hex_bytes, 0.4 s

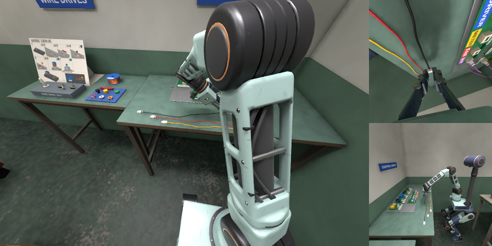R 211 404 467, 73 68 -3, 15 -11 98, 15. Base. Camera 1287, 0 73 69, 100 0 0

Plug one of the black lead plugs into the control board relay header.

7AC9685D557E9B8D8BFFF800800800
